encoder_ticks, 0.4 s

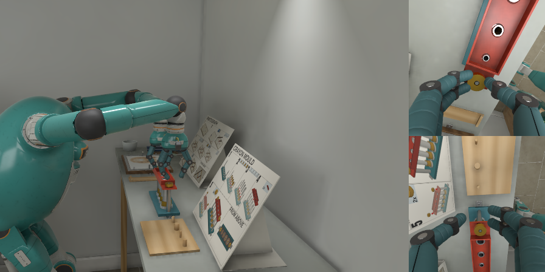R joints 103 89 -68 97 -77 96 30, 500 -365 992, 0 1 -100, -100 -6 0, 33, tips 0 -25 145, 12 25 146, -12 24 147. L joints 122 27 -80 79 -78 88 -80, 480 -81 945, -1 -1 -100, -93 -37 1, 18, tips 0 20 145, 12 -14 145, -12 -17 146. Torso joints 415. Camera 304 -1698 1392, 21 96 -19, 98 -21 4
3223,3055,1276,3149,1171,3135,2395,33,0,-25,145,12,25,146,-12,24,147,3434,2354,1143,2948,1159,3046,1136,18,0,20,145,12,-14,145,-12,-17,146,415

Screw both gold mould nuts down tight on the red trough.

3257,3096,1306,3153,1202,3200,2380,50,0,-34,145,12,33,146,-12,33,147,3440,2358,1141,2951,1160,3050,1169,23,0,23,146,12,-16,145,-12,-20,146,415
